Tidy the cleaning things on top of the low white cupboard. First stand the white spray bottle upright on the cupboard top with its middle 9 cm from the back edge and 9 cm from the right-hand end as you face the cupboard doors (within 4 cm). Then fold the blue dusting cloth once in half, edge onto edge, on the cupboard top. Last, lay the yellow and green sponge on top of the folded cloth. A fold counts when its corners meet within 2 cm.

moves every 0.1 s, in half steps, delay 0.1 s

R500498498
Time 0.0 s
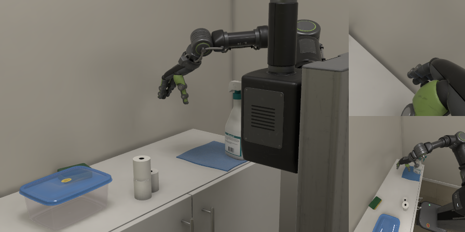C516 R494594641500600500425500567084t516498613i525600610m507602614r489602610l471598591e593547623

R498492498
R498480498e500482500
R498464498e500464500
R500458498e502456500
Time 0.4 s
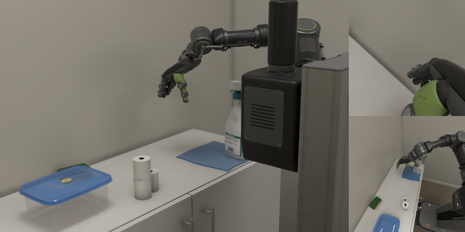C516 R494592641500600500425500567084t516498613i525600610m507602614r489602610l471598591e593546623

R501468496e502466500
R501482496
hold
hold
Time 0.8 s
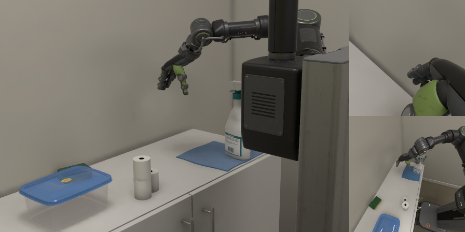C516 R494587641500600500425500567084t516498613i525600610m507602614r489602610l471598591e593539623

hold
hold
R512488502500514500500t500503500i500497501m500497500r500497501l501498501
R523478506500528500500t500509500i500492502m500491500r500492501l501494503
R539468511500544500500t500512500i500490503m500488500r500489501l501492504
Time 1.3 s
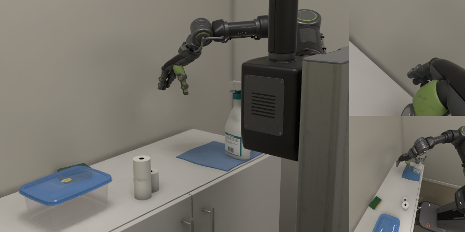C516 R494587641500600500426500567084t516498613i525600610m507602614r489602610l471597591e593539623

R548462513502552500500t500511500i500491502m500488500r500488500
R556460517502558500500t500509500i500492502m500495500r500495500l500493503
R560464517500560498500t500503500i500498501m500495500r500496500l500497501
R560472517500560498500t500503500i500498500l500497501
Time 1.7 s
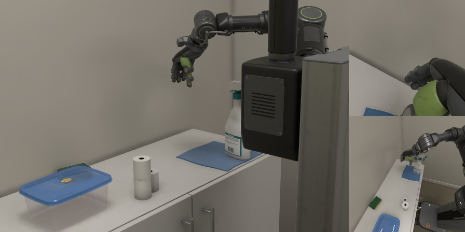C516 R502581643499600500448500585063t516510614i525590613m506589614r489589611l472590595e596537621

R556482517500560498500t500501500i499500500m500499500
R554490516500558498500t501511499i500496501m500497500
R556494517500560498500t500501500i500499500m500499500
R560496517500560498500i501500500
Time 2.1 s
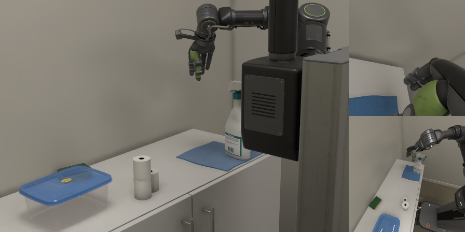C516 R513576647499600500485500599056t516514614i524585613m506586614r489586611l472584597e597535619

R561498520500560500500i500502500m500501500
R563500520500558500500
R565500521500558500500
R564500518500558498500
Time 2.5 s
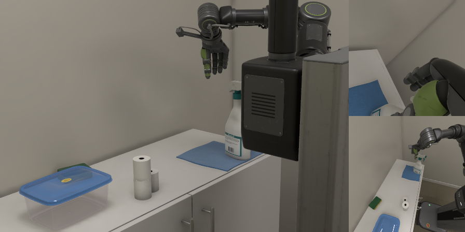C516 R526576652499600500529500596055t516515614i525586613m506586614r489586611l472584597e598534619

R562500518500560498500
R561500520500560498500
R561500520500556498500
R554500516500548498500
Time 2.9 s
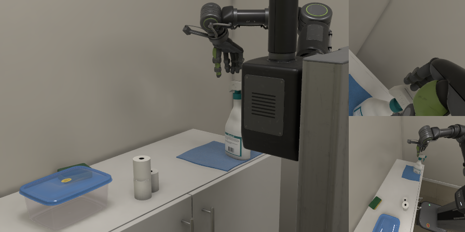C516 R538576656500600500563500578055t516515614i525586613m506586614r489586611l472584597e599535619

R541498512500538500500
R522498504500522500500e501494496
R508498500
hold
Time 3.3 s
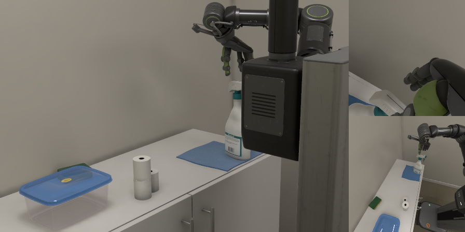C516 R547576659500600500581500558055t516515614i525586613m506586614r489586611l472584597e600536619

hold
hold
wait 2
R497498495
hold
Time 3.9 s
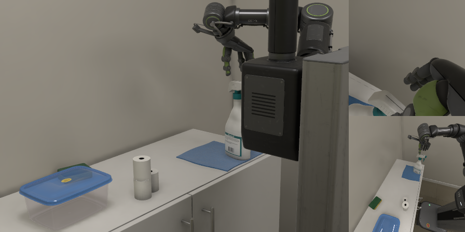C516 R547576659500600500581500558055t516515614i525586613m506586614r489586611l472584597e600535618

hold
hold
R498514498500498500500t500503500i500497500m500497500r500497500l500497501
R498530498500496500500t500505500i500495501m500495500r500495500l500495501
R500542498500494500500t500505500i500497500m500495500r500495500l500495501
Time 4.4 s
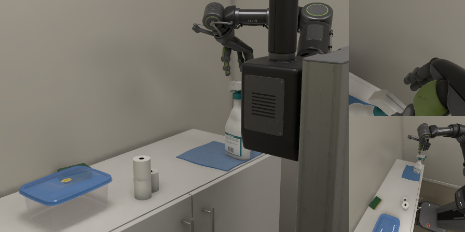C516 R547577658500600500581500559054t516515614i525585613m506585614r489586611l472584597e600535618

R500542498500494500500t500505500m500495500r500495500
R500542498500494500500t500504500i500499500m500495500r500495500
R498536498500494500500t500504500i500501500m500495500r500495500l500501500
R498522498t500505500m500495500r500495500
